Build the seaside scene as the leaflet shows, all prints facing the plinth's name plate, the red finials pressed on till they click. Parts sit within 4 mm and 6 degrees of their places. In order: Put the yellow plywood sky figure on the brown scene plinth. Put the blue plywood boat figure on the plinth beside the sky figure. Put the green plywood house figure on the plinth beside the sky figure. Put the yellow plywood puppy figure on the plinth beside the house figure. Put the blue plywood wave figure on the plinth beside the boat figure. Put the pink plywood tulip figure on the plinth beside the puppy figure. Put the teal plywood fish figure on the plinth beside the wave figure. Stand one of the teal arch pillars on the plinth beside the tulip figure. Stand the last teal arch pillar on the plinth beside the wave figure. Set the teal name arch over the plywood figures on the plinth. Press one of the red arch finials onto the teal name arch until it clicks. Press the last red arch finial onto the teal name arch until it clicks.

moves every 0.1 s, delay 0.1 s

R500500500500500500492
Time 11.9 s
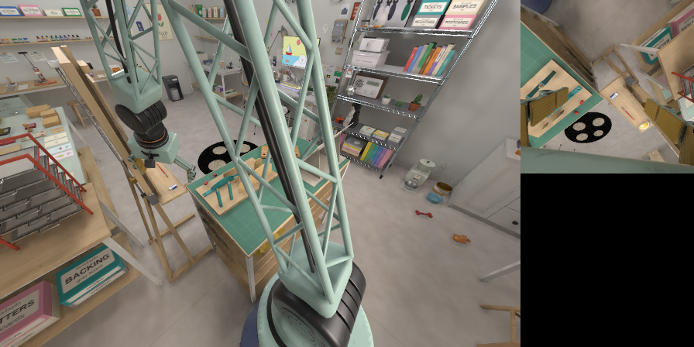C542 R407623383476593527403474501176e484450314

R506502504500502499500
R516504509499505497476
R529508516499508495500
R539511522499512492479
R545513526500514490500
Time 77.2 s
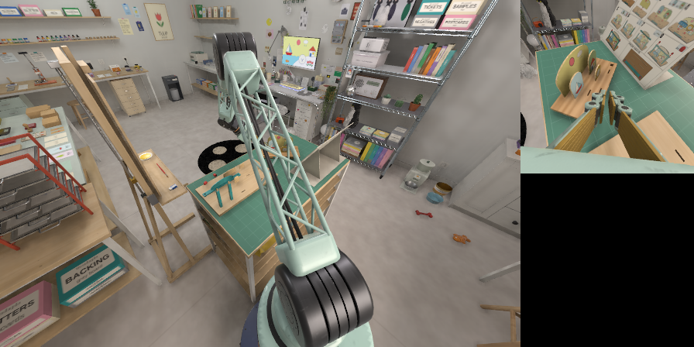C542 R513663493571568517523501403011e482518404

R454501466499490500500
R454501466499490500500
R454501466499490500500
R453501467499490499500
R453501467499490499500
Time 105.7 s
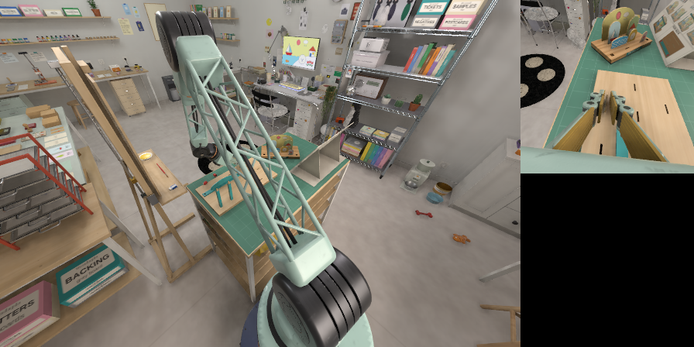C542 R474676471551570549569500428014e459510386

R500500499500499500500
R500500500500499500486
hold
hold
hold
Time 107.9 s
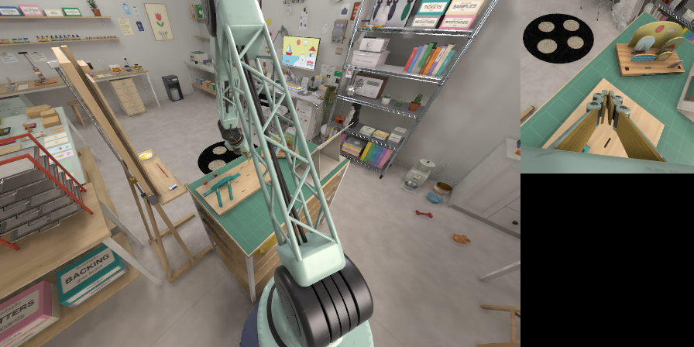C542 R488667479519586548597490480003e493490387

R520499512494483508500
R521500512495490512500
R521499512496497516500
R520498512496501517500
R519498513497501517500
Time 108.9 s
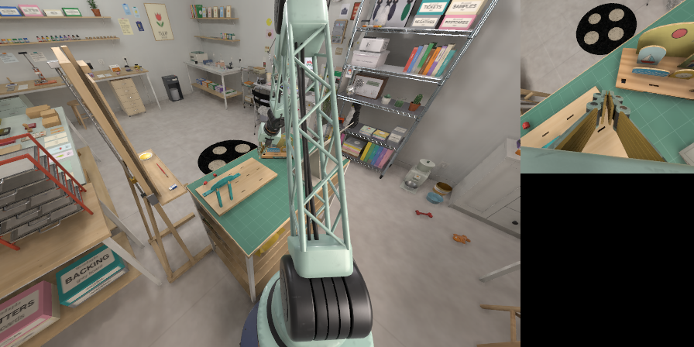C542 R507666490471588537596526512003e534493396

R514499510505480504500
R514499509506481503500
R514500509506481503500
R514500508506481503500
R515500508506481503500
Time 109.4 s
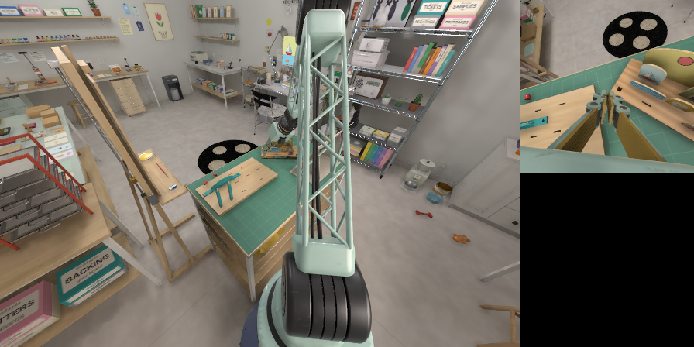C542 R514666494456584532585528544003e545498400

R514500509507481504500
R514499509507481504500
R513500508508481503500
R513500508508481503500
R513500507508482503500
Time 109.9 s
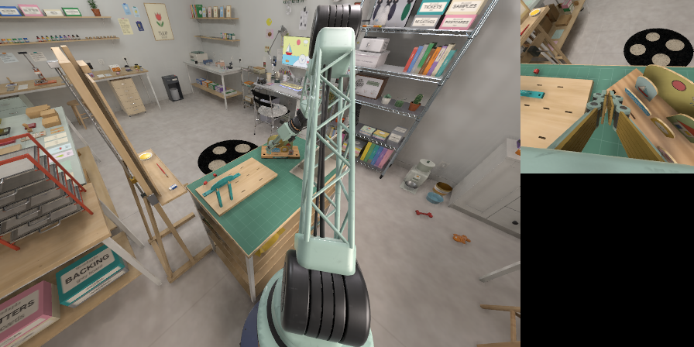C542 R522666499442578522561523576003e559510406

R513500508508482503500
R513500507509482502500
R512500508509482502500
R512501507508482502500
R512500508508482502500
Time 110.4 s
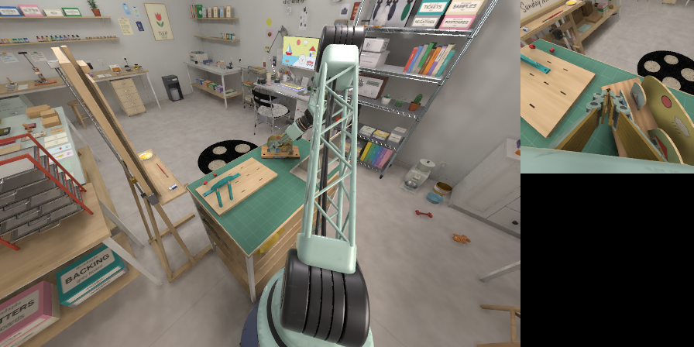C542 R528665502434574513534514593003e565518411

R511501507508483502500
R510503506508485502500
R508508505506488502500
R506512504504492502500
R502513502
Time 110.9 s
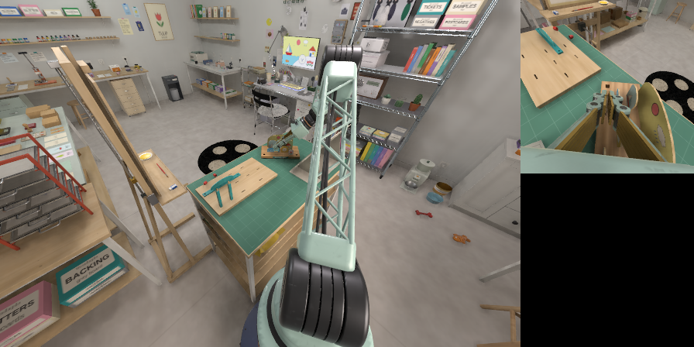C542 R534667506430571502504501600003e571533417

R501509500
R500505500
hold
hold
R500500500
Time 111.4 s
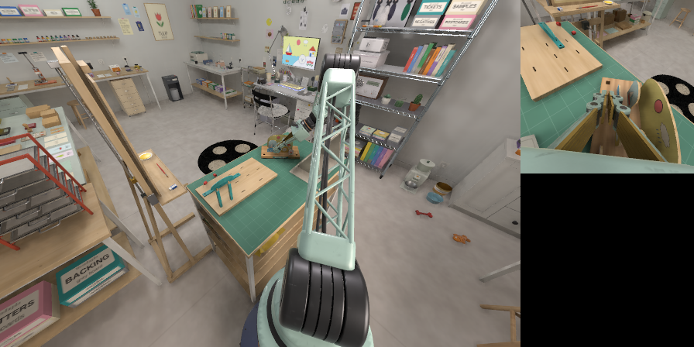C542 R534671506429570502503500600003e572535417

hold
hold
R501501500
R501503500
R501505500500499500500
R501504500
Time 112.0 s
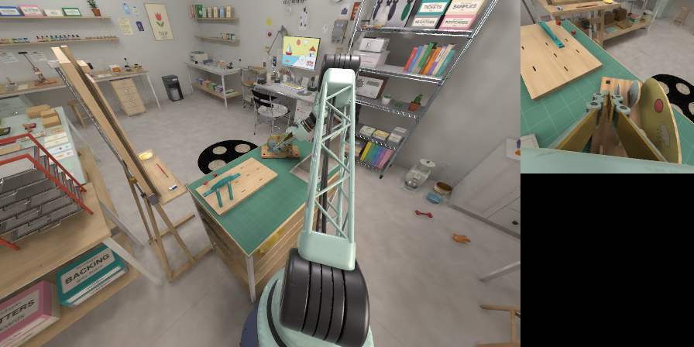C542 R534672506429570502503500600003e572536418

R501503500
R500502500
R500503500
R500504500
R500505500
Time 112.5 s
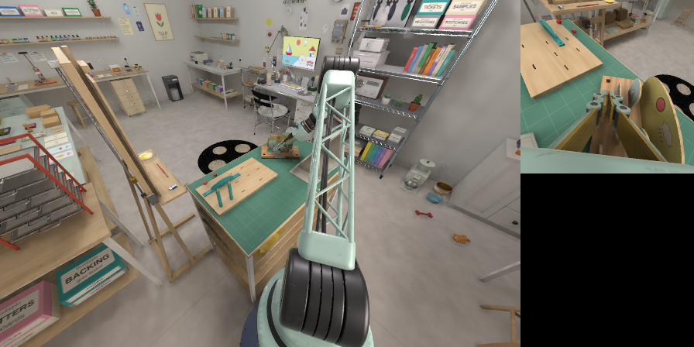C542 R534672506429570501502500600003e572536418

hold
R500500500
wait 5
R500501500
R500502500
R500504500
R501505500
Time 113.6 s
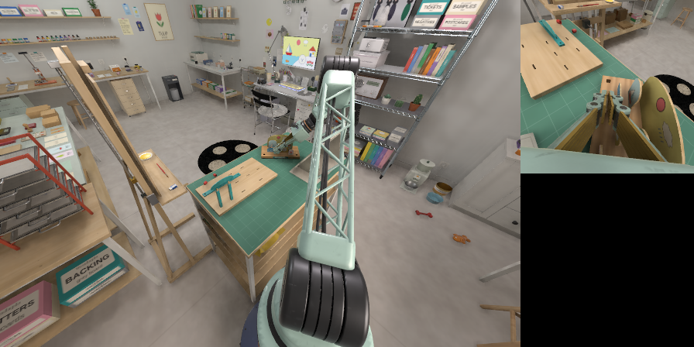C542 R534672506429570501502500600003e572536418

R500506500
R500504500
R500502500
R501502500
R501502500
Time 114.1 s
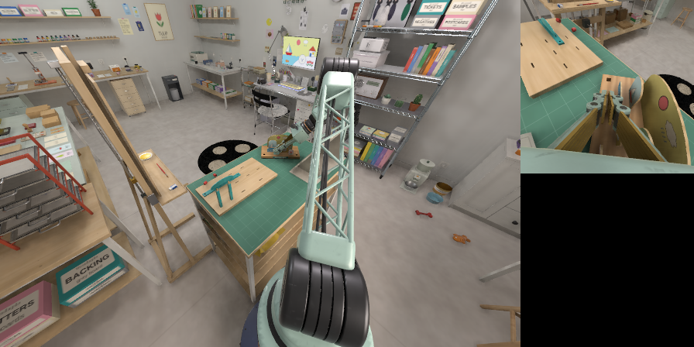C542 R534674506429570501502500600003e572537419

R501503500
R500503500
hold
hold
R500500500500500500500
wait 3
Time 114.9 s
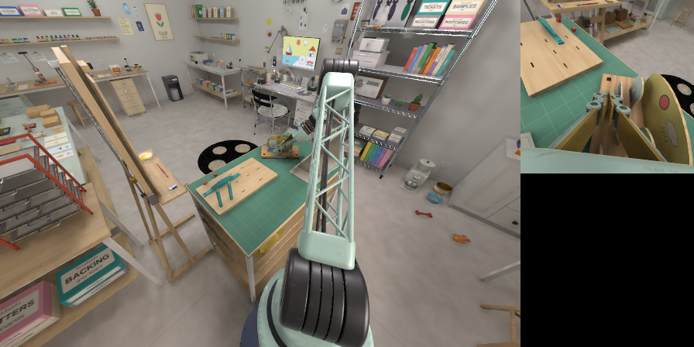C542 R534675506429570501502500600003e572538419

R500500500500500500510
R500500500500500500503
hold
R500501500
hold
R501500500500500499500
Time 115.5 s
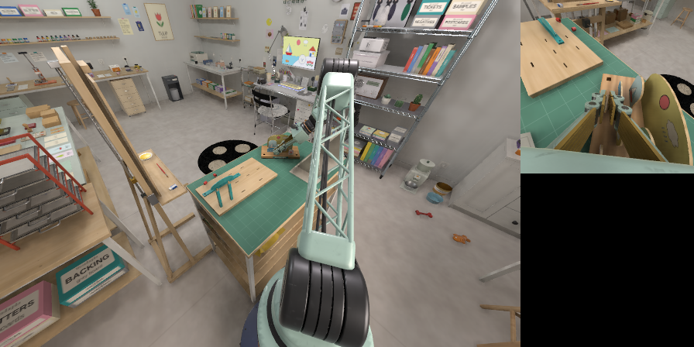C542 R534675506429570501502500600008e572538419

R503496500
R508488500
R512480498500501500500
R511475494498505500500
R504476489495509500500
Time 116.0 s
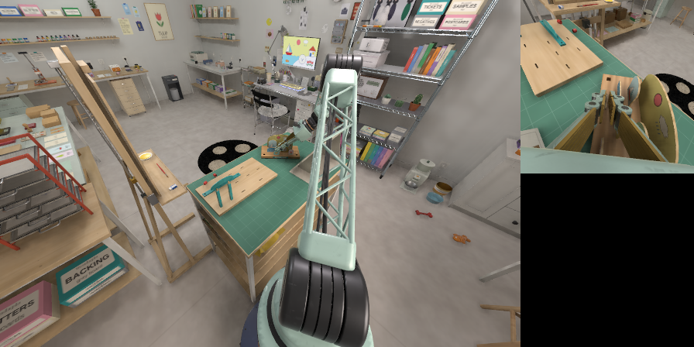C542 R538668505429571503505501600008e574532416

R494484484492513500500
R488490481491516500506
R484493480490517500500
R484493480490517500503
R484493480490517499500
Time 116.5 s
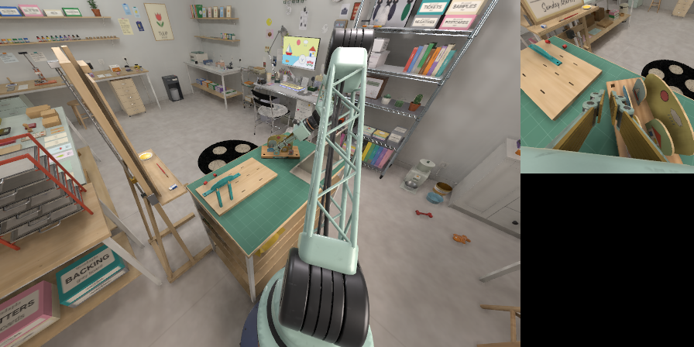C542 R534663497431571512530514594014e571519409

R484493479490517499500
R483493479490517498500
R483494479490517498500
R483493478490517498500
R483493478490517498504
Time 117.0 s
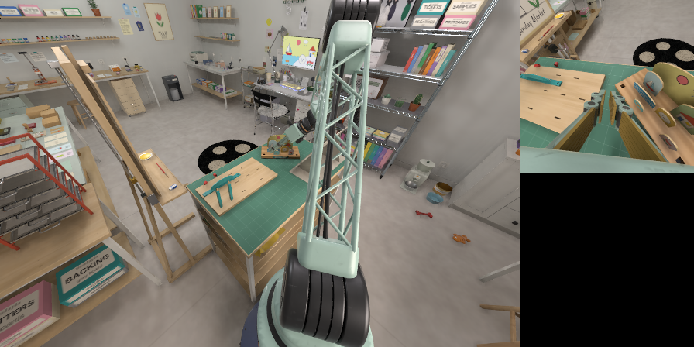C542 R524659485438575522561528574011e562500399

R482492478491516497500
R481492477491517497504
R482492477491517497500
R481493476491517496500
R480493476492517496500
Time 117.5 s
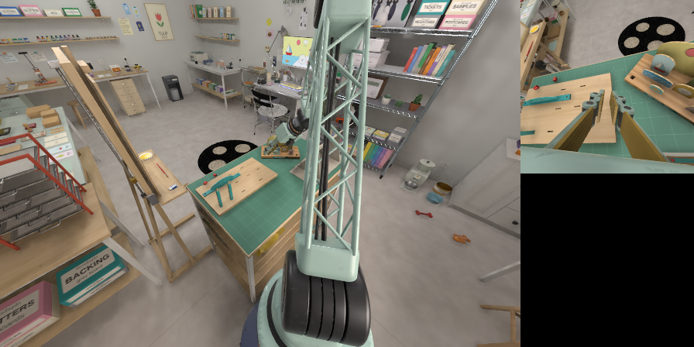C542 R516656474448580528580534549016e552488390

R479492475492518496503
R480492474493518496500
R480492474493518495500
R479492473494518495500
R478492472494517495503
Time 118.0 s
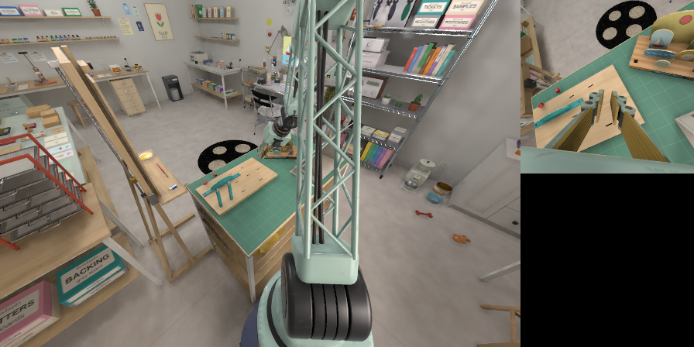C542 R505651460466588534594532512019e534473375

R474491467496515492500
R472490465497511489500
R472491464500504486500
R475492468501497486500
R479495472501494487500
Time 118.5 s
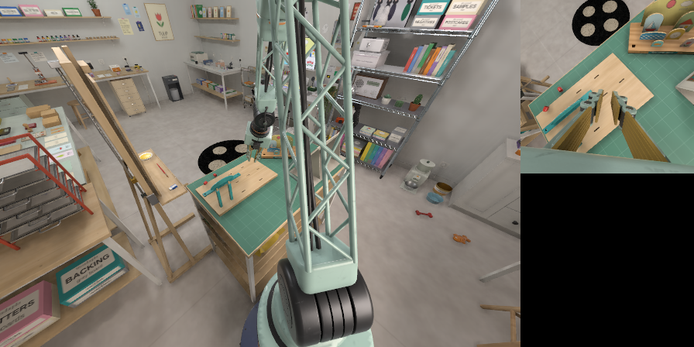C542 R493646445485592536598517496022e518464362

R482497475502494488503
R482498475502496489504
R478496470503498489500
R476493468504501489500
R475492467504507491500
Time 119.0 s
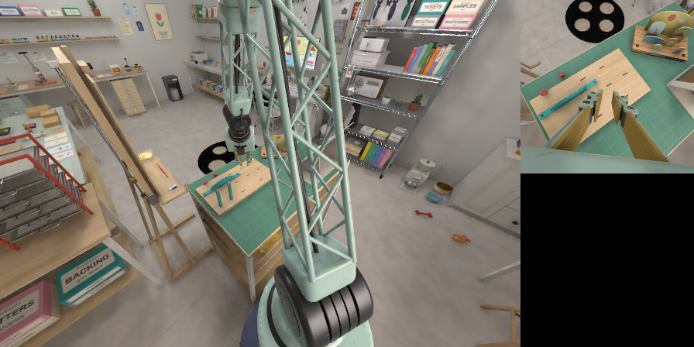C542 R482642431502591540600497503026e503459350

R475492468504513494504
R475493467505517495500
R475492467506518496500
R474492468507518496500
R475491469507517497503
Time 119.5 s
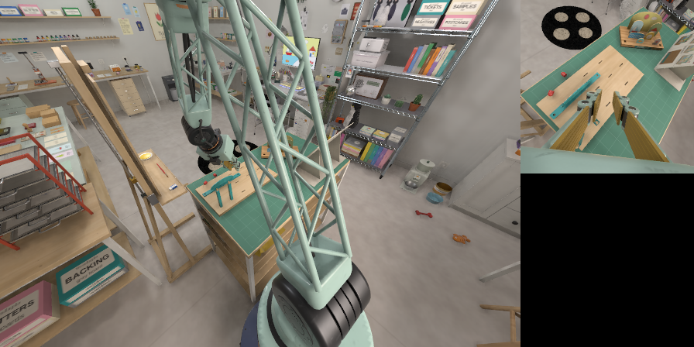C542 R470637415521586547597489478030e486458337

R474491468508517497500
R475491468509517497500
R475492468510517497500
R475492469510517497503
R475495469510517498500
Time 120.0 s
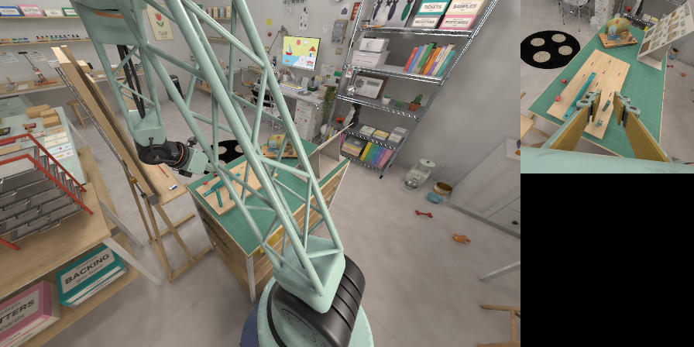C542 R455631397541574553584492446036e463462323

R476501469511517497500
R479518474510514497500
R484538480508510496500
R492550490505506497500
R498552497502503499500
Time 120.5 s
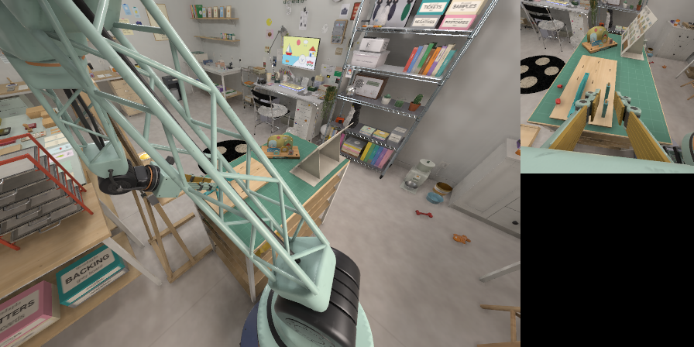C542 R447640385555564554571499429036e442473319

R502543501
R502533502
R501521501498500502500
R502512501
R502506501
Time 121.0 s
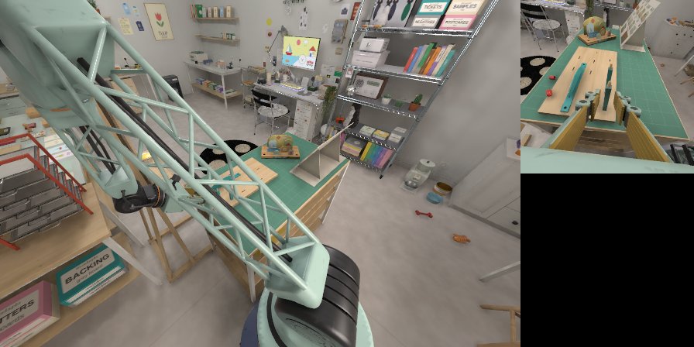C542 R447658385556563554569500428036e426490327

R501504502
R501501501
hold
hold
hold
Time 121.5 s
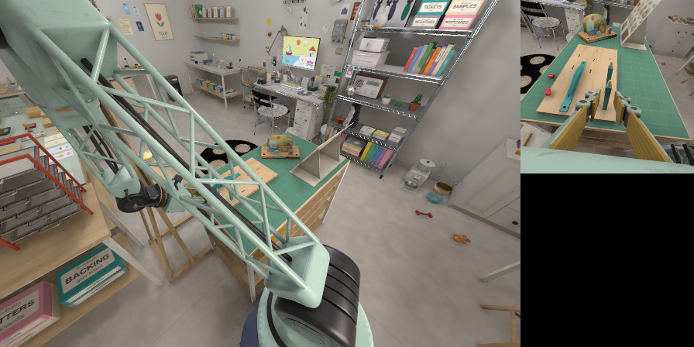C542 R448659386555564553570500428036e426490328

R503506503
R507512506500500501500
R509516509
R508515508500499501488
R506512506
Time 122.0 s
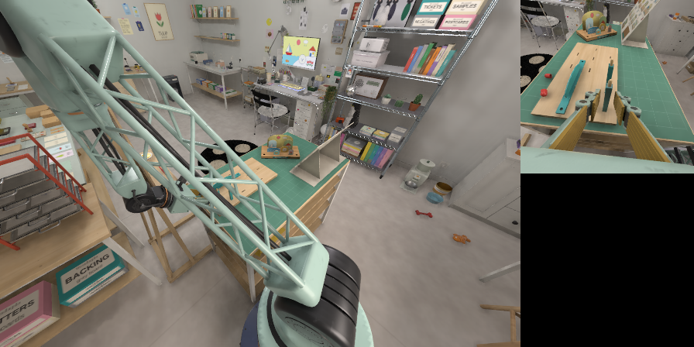C542 R451664389555564553570500428036e425494332

R505509504500500500500
R503504502
hold
hold
R500500500500500500477
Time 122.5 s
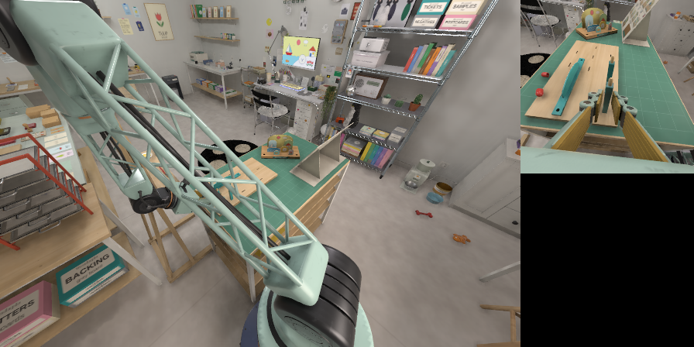C542 R452667390555564553570500428024e424496334

hold
hold
hold
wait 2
R500488500
R500475500
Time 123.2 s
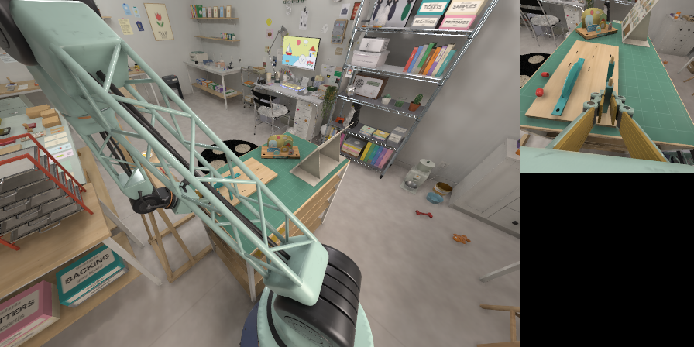C542 R452667390555564553569500428013e424496334

R500459500
R500450501500500500500
R501443501
R502441502
R507443507501502498500
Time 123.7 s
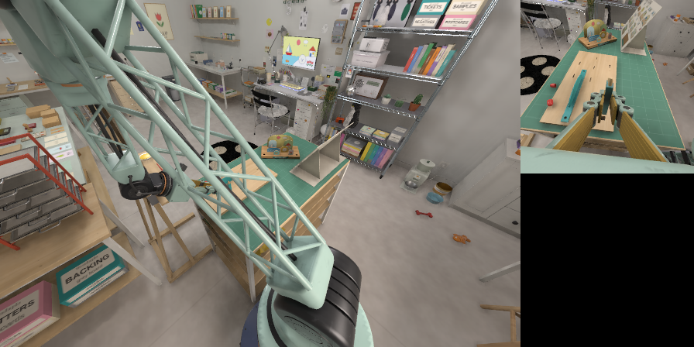C542 R452646390553565554570501429013e439479327

R514448514501504498500
R525461526501506498500
R535476534501508498500
R540493540501508498500
R542503541502508498500
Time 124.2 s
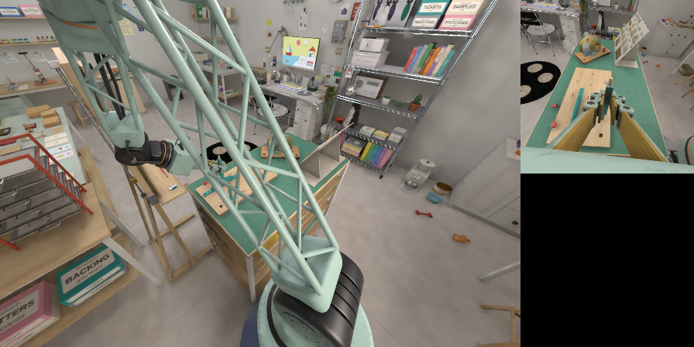C542 R461623399557566549565500424013e460464325

R543508542502507499500
R543509542502507499500
R543509541502507499500
R542510542502507499500
R542509542502507499500
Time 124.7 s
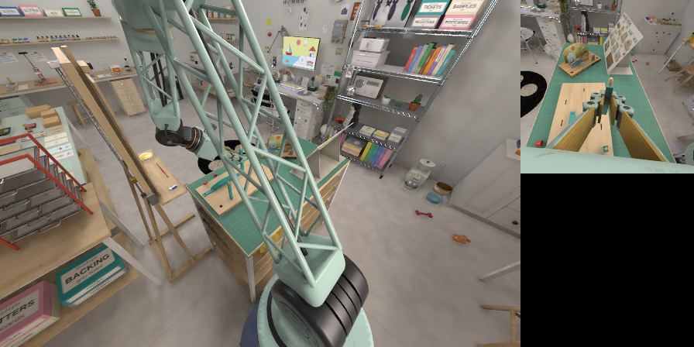C542 R485626422565565539551499414013e470469347

R543509542501507499500
R542510541501507499500
R542509541502507500500
R542510542502507499500
R543509542502507499500
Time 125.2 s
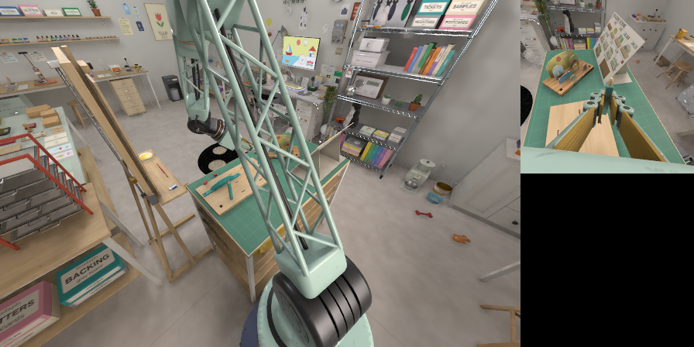C542 R507630443570565528538499407013e481477366

R542510542502507499500
R543509541502507499500
R543510542502506499500
R543510542502506499500
R543510542502506499500
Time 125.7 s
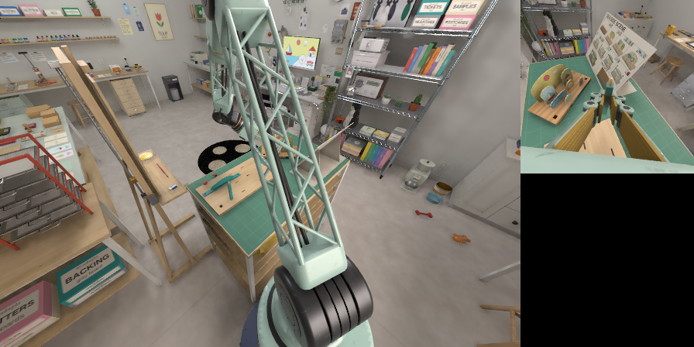C542 R526634463574565518525499403013e491485381

R542510542502507499500
R543510542502507499500
R543510542502506499500
R543510542502506499500
R543511542502506499500
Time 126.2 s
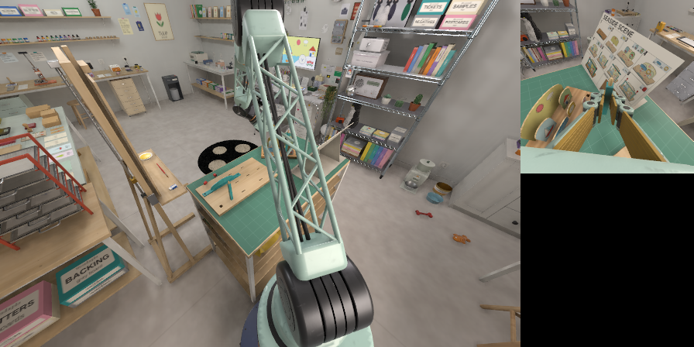C542 R550639486576565506509499400013e506502401

R543512542502506498500
R541515540502506498500
R530527530502504498500
R519538518502501498500
R509538508
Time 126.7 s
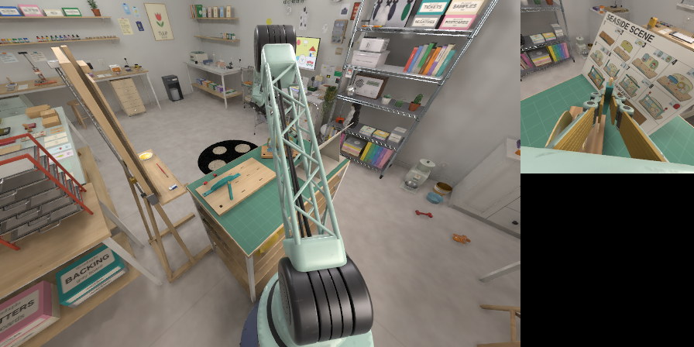C542 R568648504576565496496499400013e516522415

R503531502
R500521500
R500513500
R500506500
R500504500
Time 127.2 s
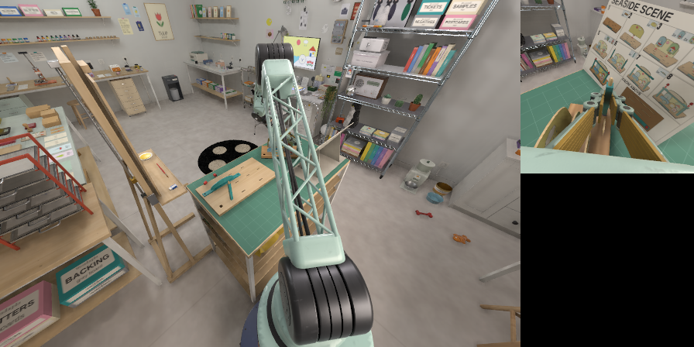C542 R570659505577564499498500400013e516528418

hold
hold
hold
hold
R500502499499501500500
R500504498
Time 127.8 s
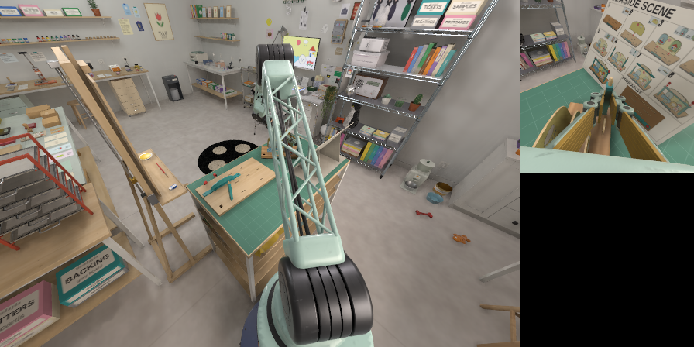C542 R570660505577564498498500400013e516529418

R500505498
R500504499
R500503500
R500503500
R500505500
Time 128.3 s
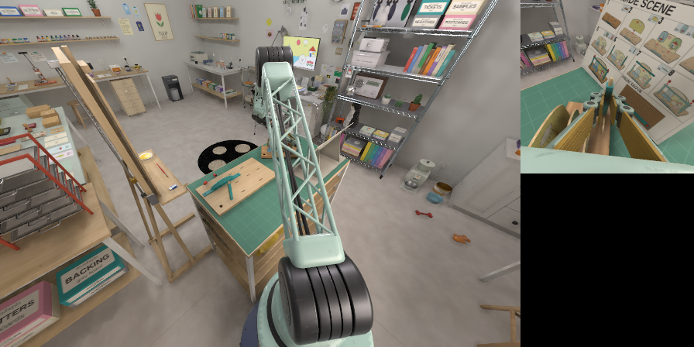C542 R570662505577564498497500400013e516530419

R500508500
R500500500500500500500
hold
hold
hold
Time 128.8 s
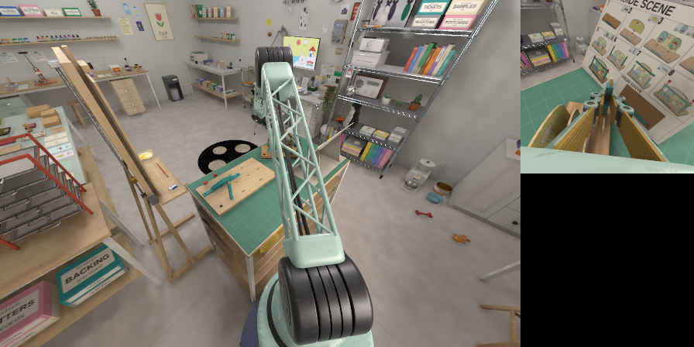C542 R570662505577564498497500400013e516530419

R500501500
hold
hold
R500501500500500501500
R500502500
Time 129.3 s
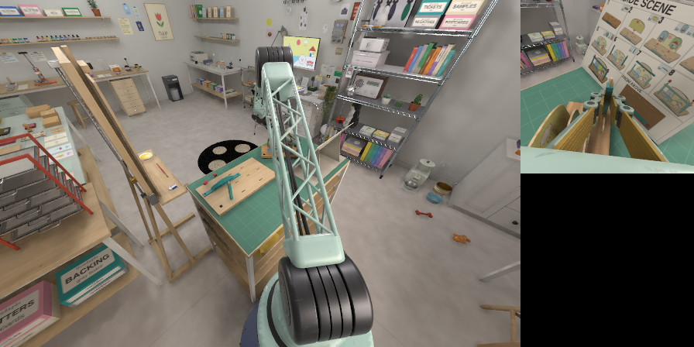C542 R570662505577564498497500400013e516530419

R500503500
R499503500
R499503500
R500503500
R500503500
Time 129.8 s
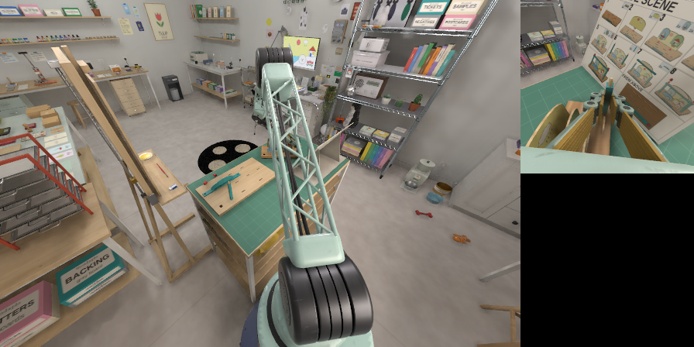C542 R570664505577564498497500400013e516531419

R500502500
R499502500
R499502500
R500503500
R500503500
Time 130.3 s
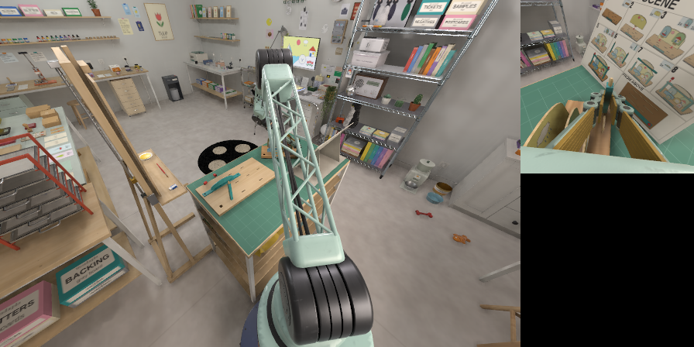C542 R570665505577564498497500400013e516532420

R500503500
R499502500
R500502500
R499503500
hold
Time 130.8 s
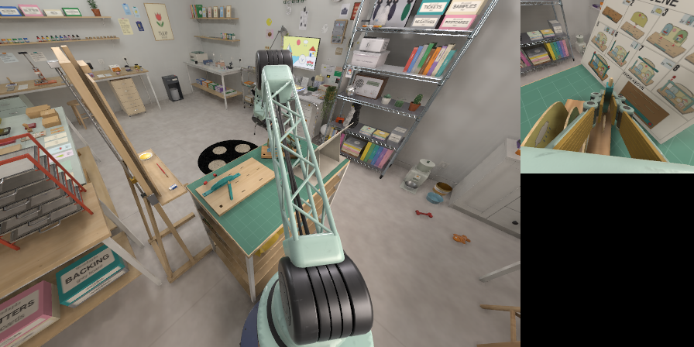C542 R570666505577564498497500400013e516533420

hold
R500500500
hold
hold
hold
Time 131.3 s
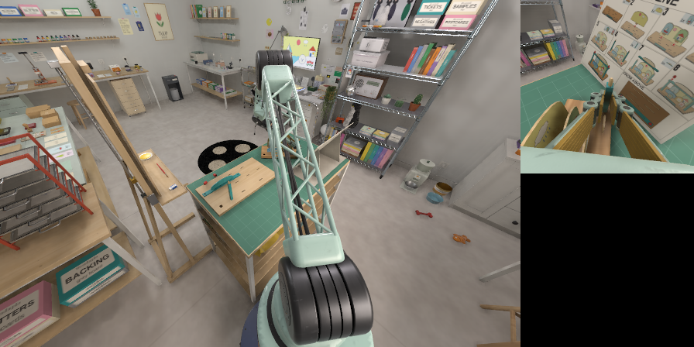C542 R570666505577564498497500400013e516532420

hold
R500500500500500500513
hold
hold
hold
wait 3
